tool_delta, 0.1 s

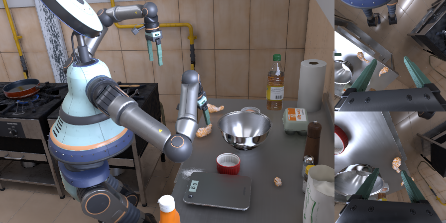R 77 652 1204, 16 91 39, -65 -21 73, 66. L -99 486 1486, 0 100 0, -49 0 87, 80. Camera 799, -4 45 89, 100 9 0

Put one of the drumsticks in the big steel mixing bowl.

R482517529508515497500 L503525500500500500500
